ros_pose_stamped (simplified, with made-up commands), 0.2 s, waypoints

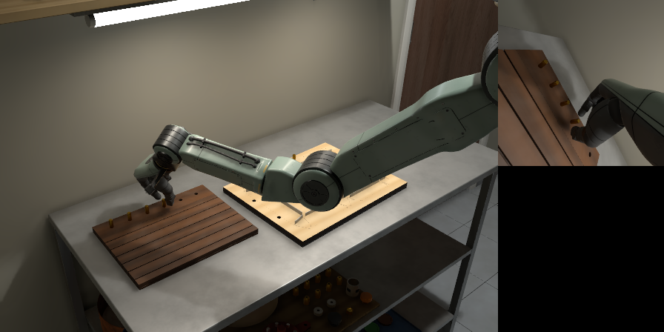R 758 321 47, 10 -33 -94, 95 30 0, 13, tips 20 34 148, 20 80 150, 8 53 89, -14 49 79. Camera -299 771 798, 71 -49 -50, -57 -82 -1
pose: {position: {x: 0.7580, y: 0.3213, z: 0.0466}, orientation: {x: 0.581, y: 0.795, z: -0.105, w: 0.140}}
gripper: {position: 0.0131}
thumb: {thumb_x: 0.0197, thumb_y: 0.0339, thumb_z: 0.1482}
index: {index_x: 0.0203, index_y: 0.0796, index_z: 0.1497}
middle: {middle_x: 0.0083, middle_y: 0.0526, middle_z: 0.0890}
ring: {ring_x: -0.0135, ring_y: 0.0487, ring_z: 0.0793}

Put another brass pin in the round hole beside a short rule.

pose: {position: {x: 0.7581, y: 0.3214, z: 0.0421}, orientation: {x: 0.581, y: 0.795, z: -0.104, w: 0.140}}
gripper: {position: 0.0095}
thumb: {thumb_x: 0.0197, thumb_y: 0.0364, thumb_z: 0.1482}
index: {index_x: 0.0213, index_y: 0.0767, index_z: 0.1496}
middle: {middle_x: 0.0082, middle_y: 0.0528, middle_z: 0.0892}
ring: {ring_x: -0.0135, ring_y: 0.0487, ring_z: 0.0789}
